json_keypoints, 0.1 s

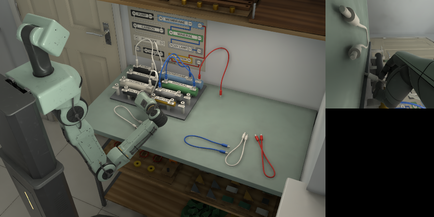R 608 130 46, 77 39 -51, -22 91 35, 0, tips 22 42 129, 25 65 131, 8 52 89, -13 48 80. Base. Camera -414 -946 1249, 55 52 -65, 66 -75 -4
{"arm": {"points": [516.3, 83.4, 107.1, 610.4, 120.8, 42.0, 606.0, 138.9, 49.1], "thumb": [22.4, 42.3, 129.2], "index": [24.8, 65.4, 131.4], "middle": [8.3, 52.1, 89.2], "ring": [-13.3, 48.3, 79.8]}, "base": [0.0, 0.0, 0.000]}

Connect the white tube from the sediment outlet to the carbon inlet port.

{"arm": {"points": [512.7, 83.0, 108.0, 606.9, 120.4, 42.9, 602.5, 138.6, 50.0], "thumb": [22.4, 47.3, 129.2], "index": [25.8, 59.5, 130.4], "middle": [8.3, 52.2, 88.8], "ring": [-13.3, 48.3, 79.9]}}
